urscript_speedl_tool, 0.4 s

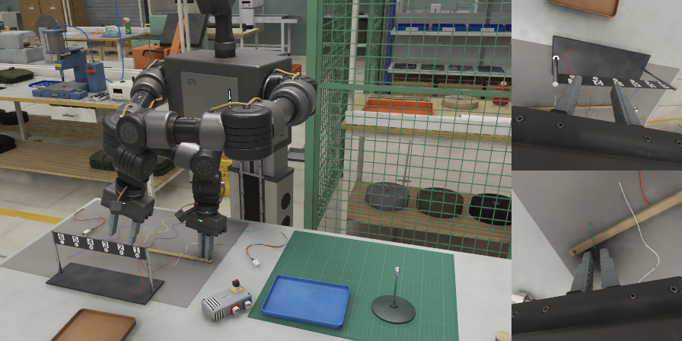R -161 722 1139, -8 99 -11, -83 0 56, 12. L -334 566 982, -29 95 10, -90 -31 30, 44. Base. Camera 1537, -1 38 92, 100 3 0

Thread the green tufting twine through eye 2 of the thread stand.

speedl(in_tool([0.000, 0.000, 0.000, 0.00, 0.01, 0.00]), a=5) # right
rq_move(255) # right
speedl(in_tool([0.000, 0.000, 0.000, 0.00, 0.00, 0.00]), a=5) # left
rq_move(153) # left
set_base([0.000, 0.000, 0.000])
